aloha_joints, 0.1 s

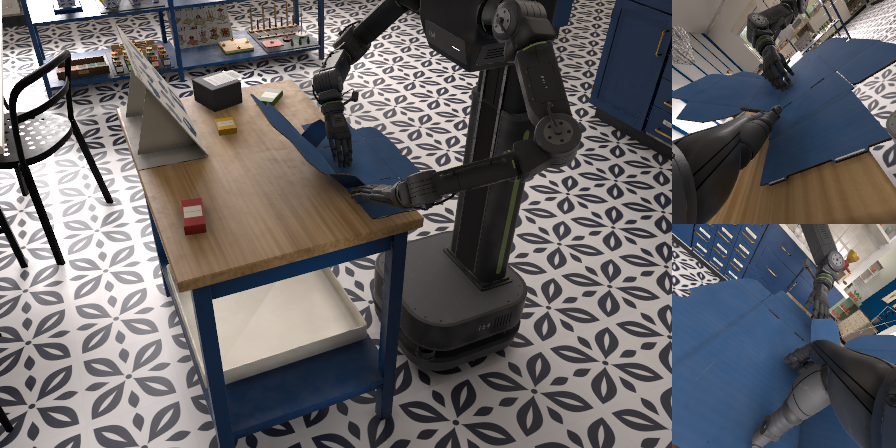R joints 30 35 -58 106 63 -60 -32, 398 -31 792, 1 2 -100, 12 99 3, 81, tips 12 -11 103, 17 89 104, 4 89 104, -11 90 102, -23 88 85. L joints 12 58 -37 94 108 -48 -78, 418 242 773, 8 -23 -97, -28 93 -24, 24, tips 46 -87 63, 21 -120 82, 3 -129 86, -15 -122 81, -34 -103 71. Torso joints 732. Base. Camera 1031 1338 1651, -33 -74 -59, -91 41 0
[0.206, 1.013, -0.642, 1.644, 1.884, -0.837, -1.356, 0.30, 0.046, -0.087, 0.063, 0.021, -0.120, 0.082, 0.003, -0.129, 0.086, -0.015, -0.122, 0.081, -0.034, -0.103, 0.071, 0.526, 0.604, -1.005, 1.857, 1.091, -1.041, -0.561, 1.00, 0.012, -0.011, 0.103, 0.017, 0.089, 0.104, 0.004, 0.089, 0.104, -0.011, 0.090, 0.102, -0.023, 0.088, 0.085, 0.732, 0.000, 0.000, 0.000]

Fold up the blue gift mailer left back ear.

[0.138, 1.115, -0.679, 1.896, 1.733, -0.669, -1.086, 0.30, 0.046, -0.087, 0.063, 0.023, -0.120, 0.082, 0.003, -0.129, 0.086, -0.015, -0.122, 0.082, -0.034, -0.103, 0.071, 0.530, 0.591, -1.018, 1.834, 1.079, -1.052, -0.559, 1.00, 0.013, -0.010, 0.104, 0.017, 0.089, 0.104, 0.003, 0.090, 0.106, -0.011, 0.090, 0.102, -0.024, 0.089, 0.086, 0.731, 0.000, 0.000, 0.000]
